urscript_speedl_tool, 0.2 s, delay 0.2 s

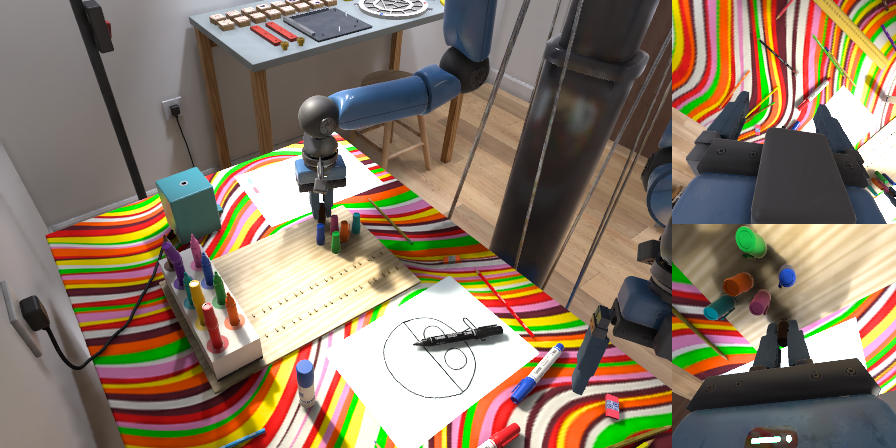R -29 675 784, 0 100 0, -97 0 -22, 16. L 314 478 256, -15 94 -31, -91 0 42, 94. Base. Camera 711, 0 67 74, 100 0 0

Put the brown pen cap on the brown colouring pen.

speedl(in_tool([0.016, 0.024, -0.100, 0.03, 0.01, 0.09]), a=5) # right
rq_move(240) # right
speedl(in_tool([0.000, 0.000, 0.000, 0.00, 0.00, 0.00]), a=5) # left
rq_move(0) # left
set_base([0.000, 0.000, 0.00])
